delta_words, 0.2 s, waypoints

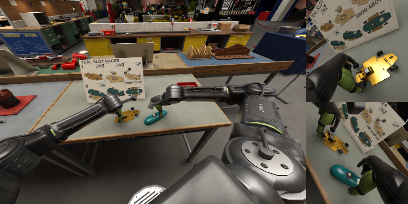R 19 465 407, 1 100 -1, -55 1 84, 49, tips 15 3 125, 15 90 125, 6 43 74, -10 40 66, -21 39 60. L -211 489 398, -1 100 0, 52 1 -85, 51, tips 15 -2 125, 14 -93 126, 7 -45 63, -10 -42 56, -22 -42 50. Base. Head -30 43. Camera 529, 0 69 73, 100 0 0

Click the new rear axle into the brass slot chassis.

R right 0 open 1t500500500i500500500m500501500r500500499l500500500 L down 1 close 16t502468497i502532498m500500500r500500500l500500500 B500500500
